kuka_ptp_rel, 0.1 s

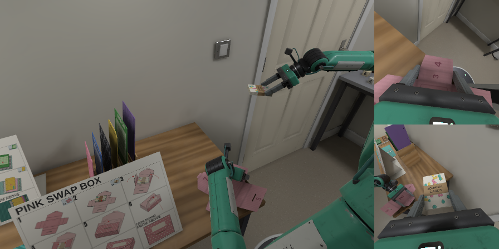R joints 23 69 -36 133 -126 45 19, 513 -234 305, 61 50 -62, 64 -77 0, 63. L joints 23 32 -55 98 -109 57 -40, 454 30 25, -5 -68 -73, -97 -13 19, 85. Torso joints 780. Base. Camera 203 619 781, 52 -58 -62, -75 -67 -1

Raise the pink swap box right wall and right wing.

R: GRIP(49.6)
L: PTP_REL {A1 1.16, A2 -0.81, A3 0.31, A4 -2.12, A5 3.49, A6 2.66, A7 0.16}
L: GRIP(81.2)
